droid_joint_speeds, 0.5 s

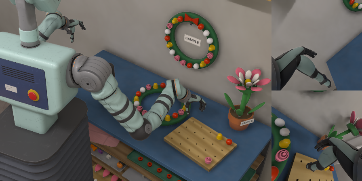R joints 10 30 9 88 18 -80 68, 460 -521 776, 1 -14 -99, 67 -73 11, 51, tips 13 7 105, 19 70 105, 5 71 105. L joints 35 17 -12 107 40 -96 47, 570 146 970, 25 -5 -97, -95 16 -26, 81, tips 13 10 103, 18 -89 104, 3 -90 105. Torso joints 274. Base. Camera -930 -814 2021, 72 31 -63, 39 -92 0

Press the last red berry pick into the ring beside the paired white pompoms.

[-0.24, 0.29, 0.23, -0.19, 0.23, 0.34, -0.19, 0.37, 0.000, 0.000, 0.000, 0.000, 0.000, 0.000, 0.000, 0.000, 0.000, 0.00, 0.00, 0.00, 0.00, 0.00, 0.00, 0.00, 0.00, 0.000, 0.000, 0.000, 0.000, 0.000, 0.000, 0.000, 0.000, 0.000, 0.000, 0.000, 0.000, 0.000]
